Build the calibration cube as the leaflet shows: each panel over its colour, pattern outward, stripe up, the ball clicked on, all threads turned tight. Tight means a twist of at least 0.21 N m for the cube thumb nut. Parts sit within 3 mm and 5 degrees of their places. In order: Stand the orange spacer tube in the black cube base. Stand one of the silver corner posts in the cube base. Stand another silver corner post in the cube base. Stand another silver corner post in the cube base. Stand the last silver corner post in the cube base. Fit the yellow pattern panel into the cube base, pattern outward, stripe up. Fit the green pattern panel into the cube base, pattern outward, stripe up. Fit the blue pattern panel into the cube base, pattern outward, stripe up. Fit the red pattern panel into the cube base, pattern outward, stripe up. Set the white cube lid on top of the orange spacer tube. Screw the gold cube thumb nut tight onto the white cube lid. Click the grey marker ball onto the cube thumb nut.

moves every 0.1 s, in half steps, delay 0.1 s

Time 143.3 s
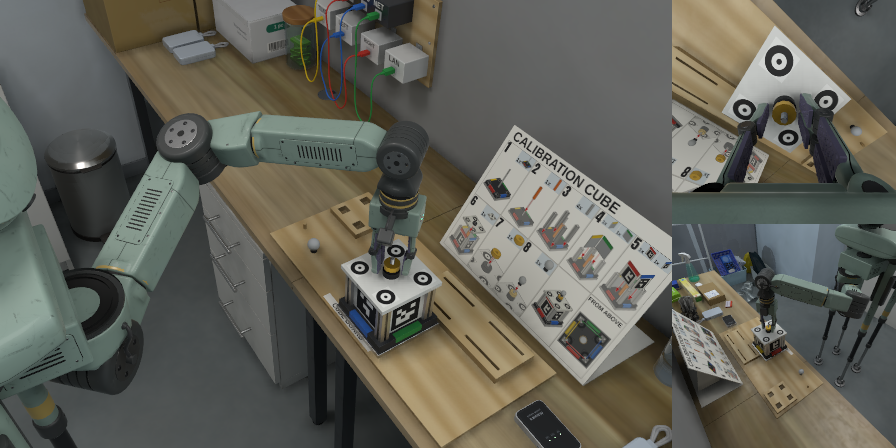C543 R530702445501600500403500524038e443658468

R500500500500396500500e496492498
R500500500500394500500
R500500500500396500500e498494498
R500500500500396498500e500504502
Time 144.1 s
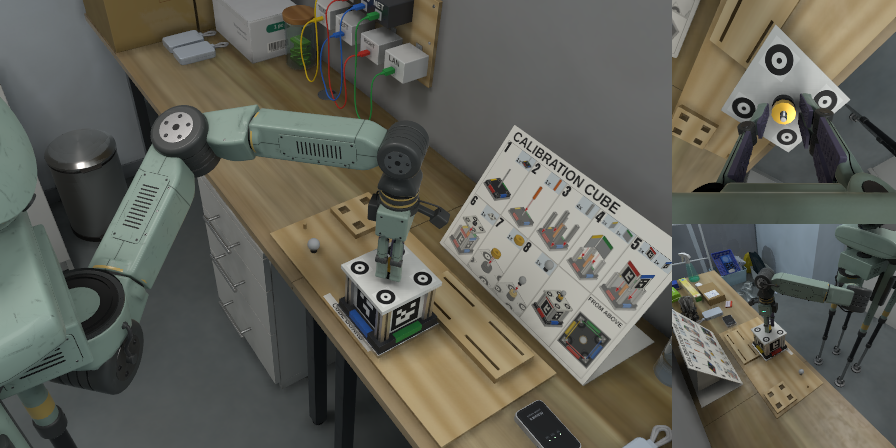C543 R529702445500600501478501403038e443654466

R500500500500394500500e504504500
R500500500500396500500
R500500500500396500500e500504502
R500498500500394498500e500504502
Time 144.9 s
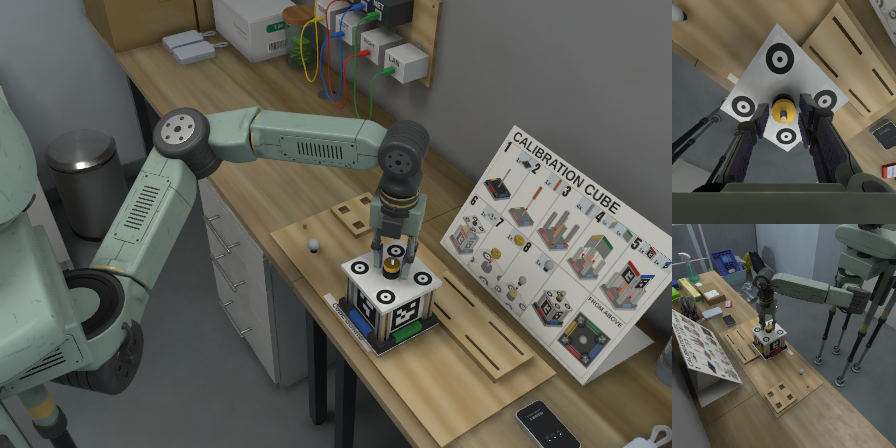C543 R530702445500600500598500480038e443655467

R500500500500394500500e500500500
R500502500500396500500
R500500500500412500500
R498498500500434500500
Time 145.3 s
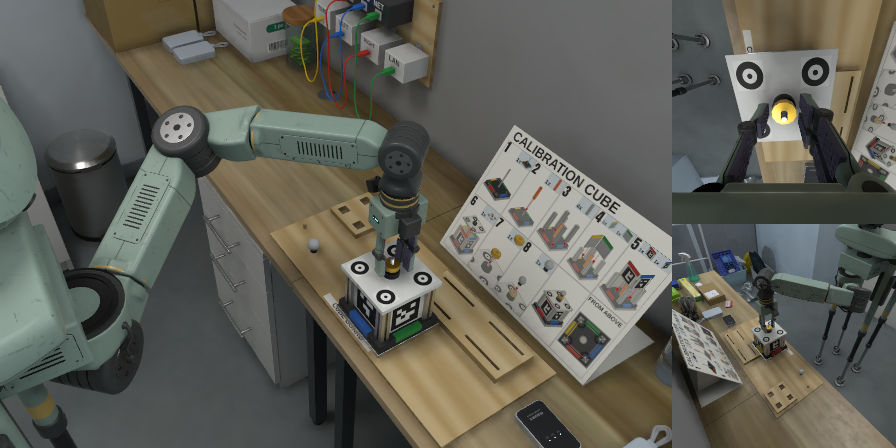C543 R530703445500600500583500556038e442652466

R500500500500462500500
R500500500
hold
hold
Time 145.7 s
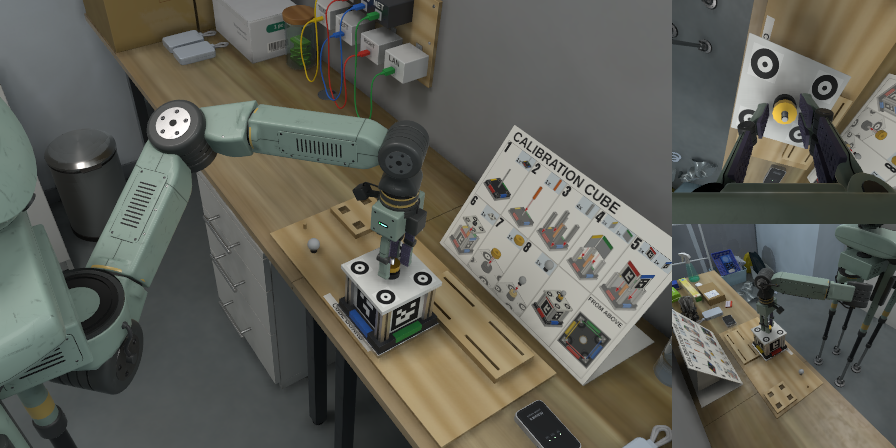C543 R529702445500600500561500579038e442649464

R500500500500528500479
R500500500500556500500
R500500500500580500500e506530513
R500500500500596500500
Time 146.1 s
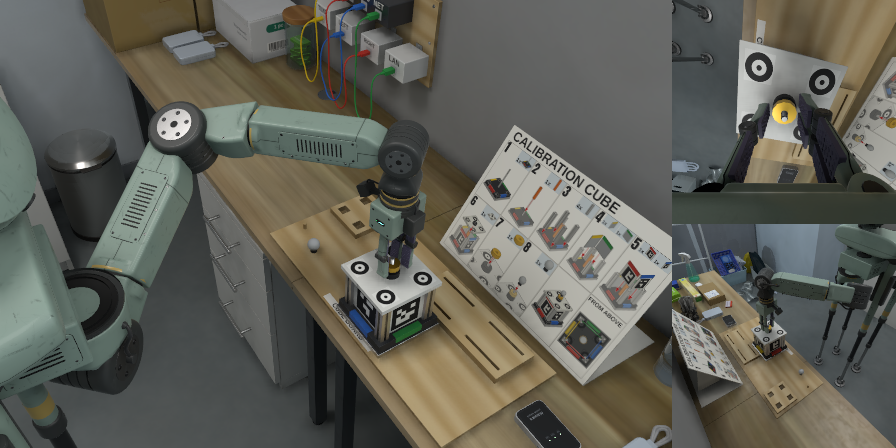C543 R529702445500600500576500565034e442651465

R500502498500606500500
R500502498500606500500
R500502498500604500500
R500502498500604502500
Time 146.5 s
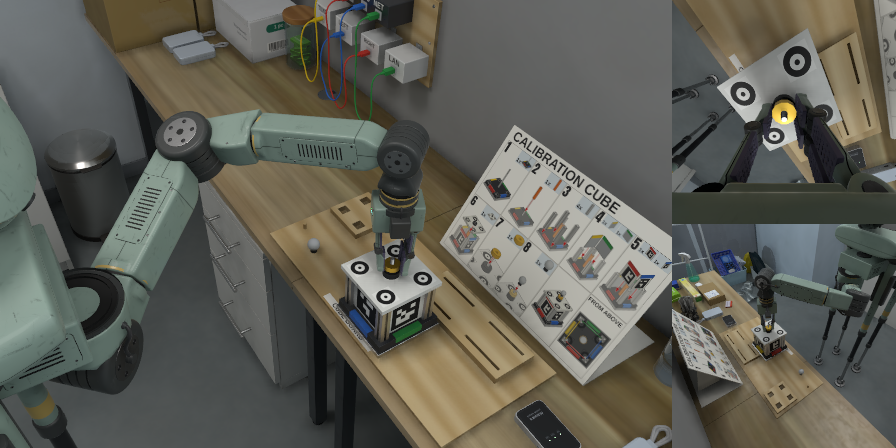C543 R529702445500600501600500494027e444658468

R500502498500606502500
R500502498498606502500
R500500498498604502500e504512502
R500500498500606502500e498500500
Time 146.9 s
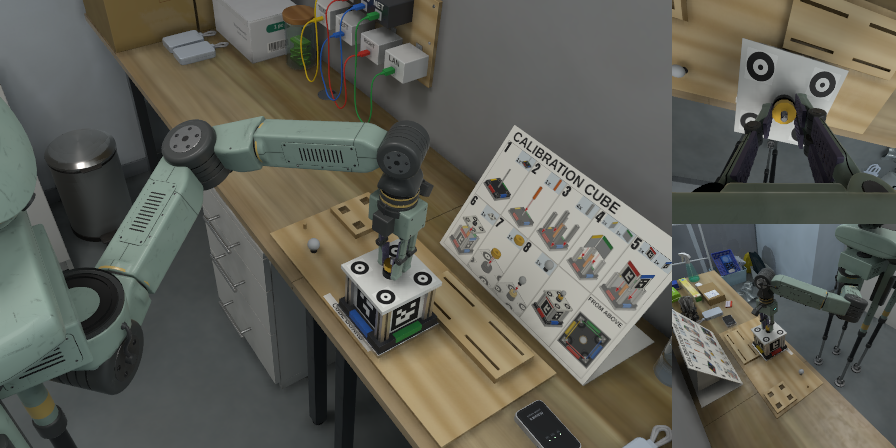C543 R529702445500600501566500425027e445663469

R500500498500604500500
R500500498500600500500e502502500
R500500498500576500500e494486497
R500500498500550500500
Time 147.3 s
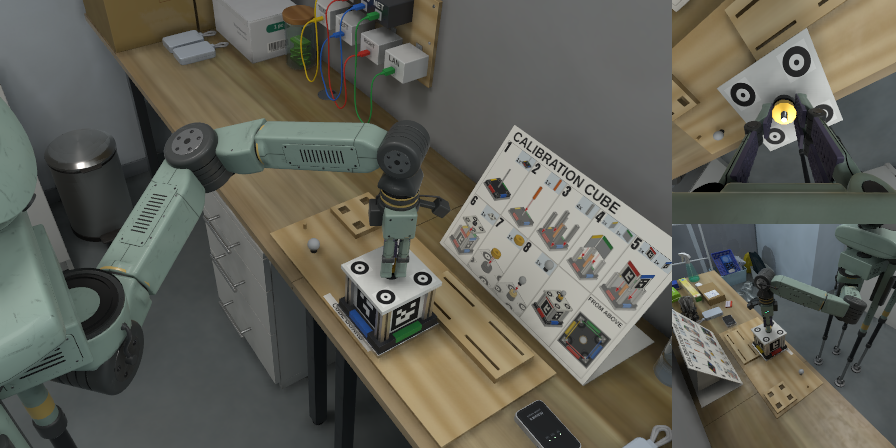C543 R530702445500600500494500400027e445663469

R500500498500536500500
R500500498500534500500
R500500498500534500500
R500500498500540500500
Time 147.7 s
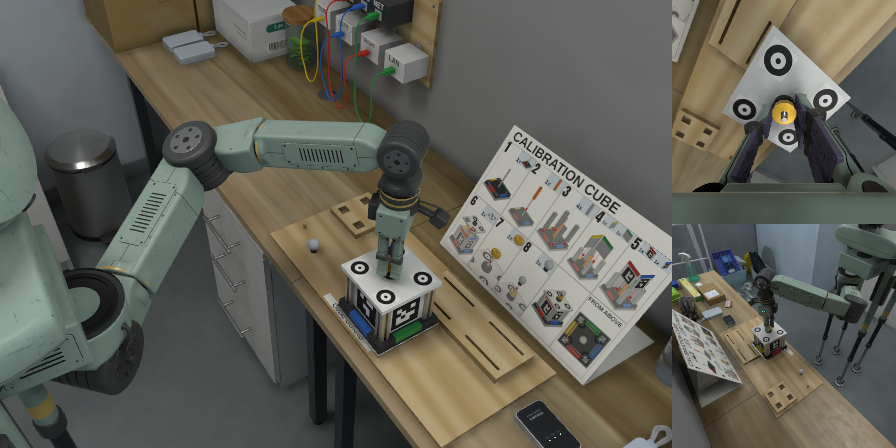C543 R530702445500600500462500408027e445663469

R500500498500564500500e500494498
R500500498500590500500e496488498
R500500498500602500500
R500500498500604500500e504510502
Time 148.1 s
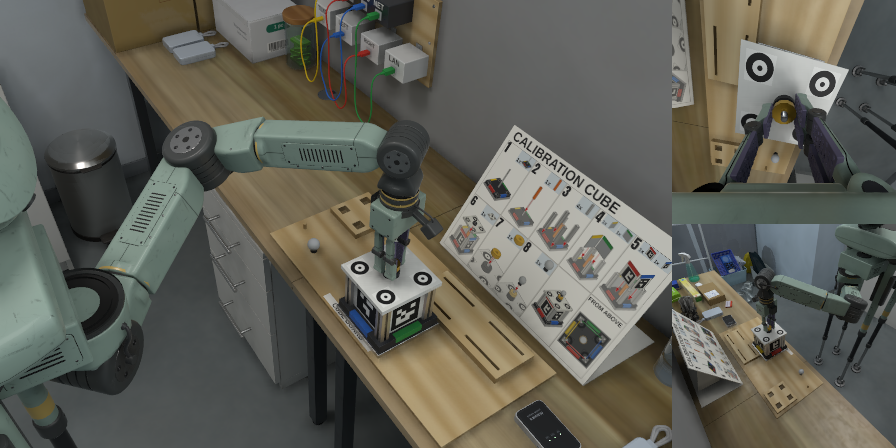C543 R530702445500600500423500436027e445663469

R500500498500604500500e500494498
R500500498500606500500
R500500500500606500500e504506500
R500500500500598500500e494492499
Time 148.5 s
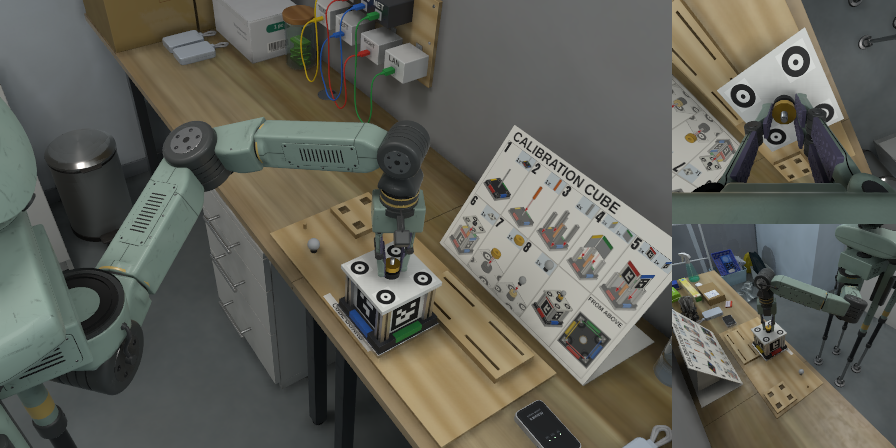C543 R530702445500600500401500510027e445663469

R500500500500576498500
R500500500500492500500e500502500
hold
hold
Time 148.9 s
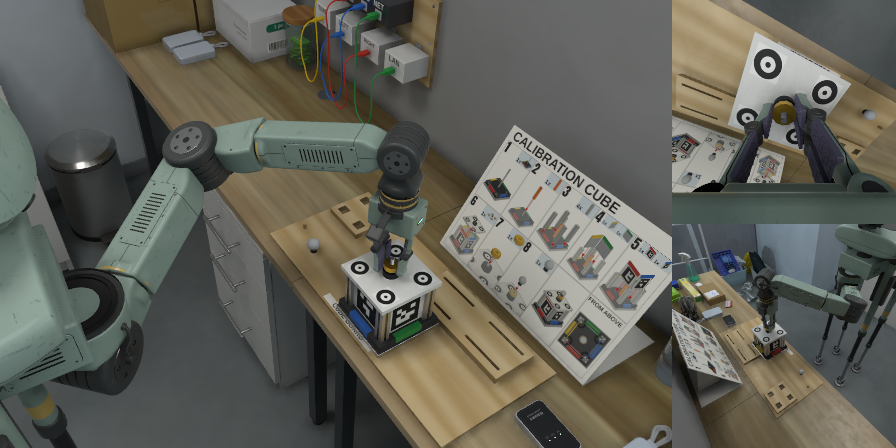C543 R529702445500600500413500548027e445663469

hold
hold
R500500500500504500500
R500500500500512500500
R500500500500518500500
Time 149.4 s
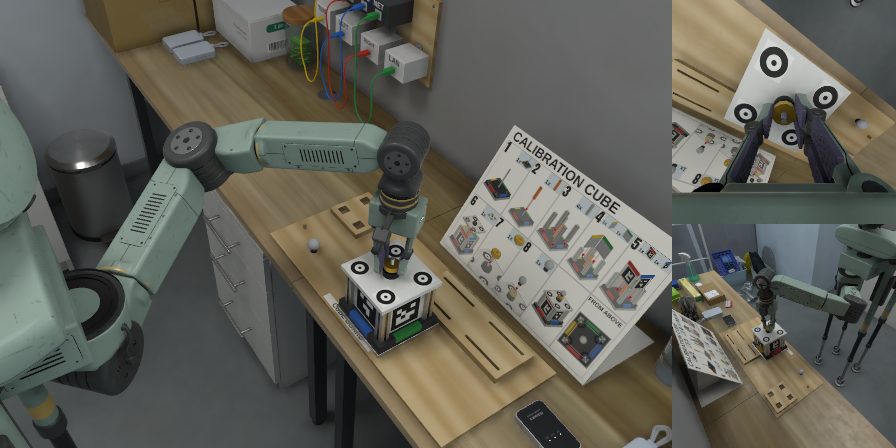C543 R529702445500600500410500544027e445663469

R500500500500516500500
R500500500500510500500
hold
hold
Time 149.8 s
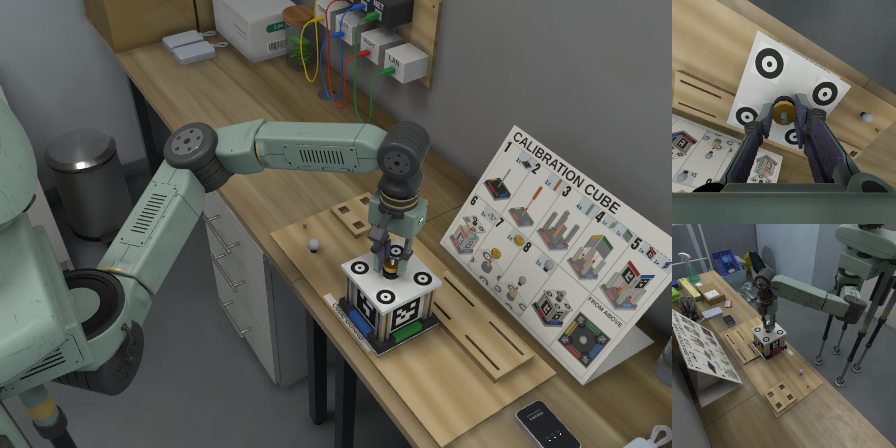C543 R529702445500600500415500552027e445664469

R502500500500510500500
R502500500500516500500
R502500500500518500500
R502500500500516500500
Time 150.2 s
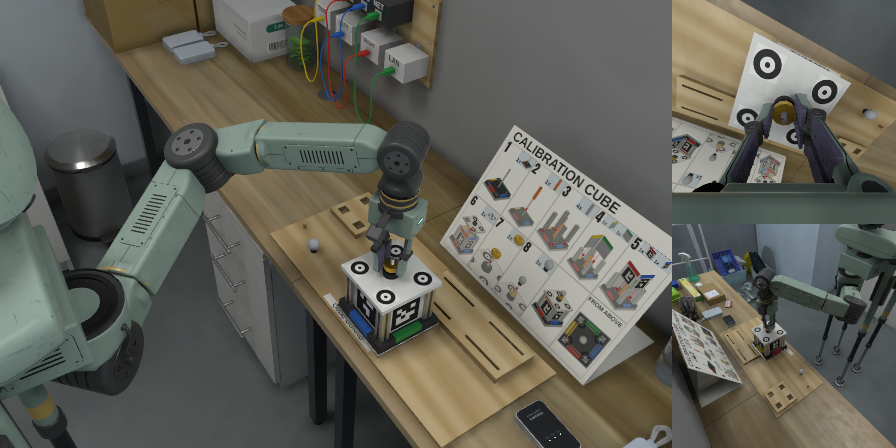C543 R529703445500600500418500557027e446664469

R502500500500512500500
hold
hold
R502500500500502500513
